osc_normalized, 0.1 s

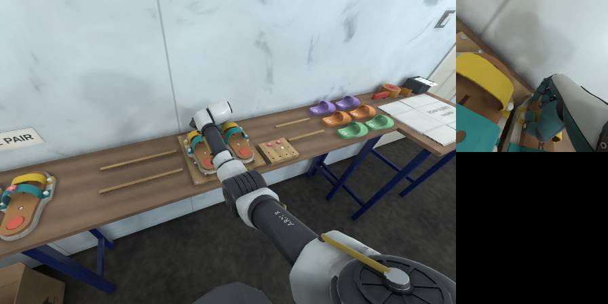R 718 -368 36, 4 -27 -96, 98 -17 9, 8, tips 18 30 107, 18 64 108, 6 43 74, -10 40 66, -22 39 60. Base. Head -30 40. Camera 112 -44 582, 60 -38 -71, -49 -87 5

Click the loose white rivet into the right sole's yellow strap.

[-0.003, 0.004, 0.035, 0.000, 0.000, 0.000, 0.68, 0.000, 0.000, 0.000, 0.000, 0.000, 0.000, 0.000, 0.000, 0.000, 0.000, 0.000, 0.000, 0.000, 0.000, 0.000, 0.002, -0.001, 0.000, 0.000, 0.000]
